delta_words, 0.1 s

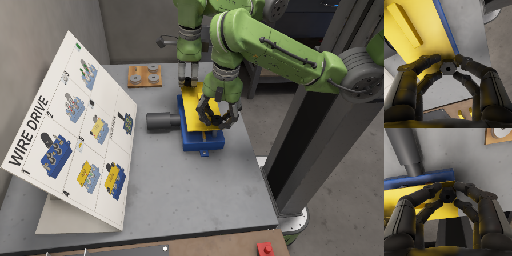R 16 523 675, 0 100 0, -1 0 100, 20, tips 18 -18 146, 18 18 146, -18 18 146, -18 -18 146. L 97 524 513, 0 100 1, 95 0 -31, 22, tips 18 18 147, 18 -20 147, -18 -18 147, -18 18 146. Base. Camera 635, 4 74 67, 100 -6 0

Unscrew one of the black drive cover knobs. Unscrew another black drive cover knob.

R right 0 cw 29 open 2t500499500i500500500m500501500r500500500 L up 1 cw 30 close 1t500500500i500501500m500499500r500500500 B500500500
